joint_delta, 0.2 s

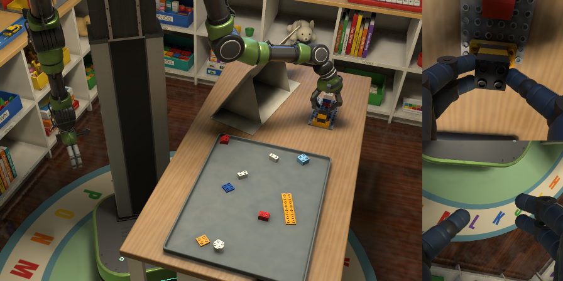R joints -11 -29 29 0 -18 0, -78 -254 626, 38 8 -92, 90 19 39, 45, tips 0 -32 145, 12 30 147, -12 30 147. L joints 92 7 73 27 -50 131, 92 695 864, -4 0 -100, 55 83 -2, 25, tips 0 20 144, 12 -22 146, -12 -22 146. Torso joints 803. Base. Camera 1442 -87 1989, -73 19 -65, 24 97 1

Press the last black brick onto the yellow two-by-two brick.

R503493514495493502501t500499500i500500500m500500500 L500502482505510492485t500474488i500523491m500523492 T499 B500500500
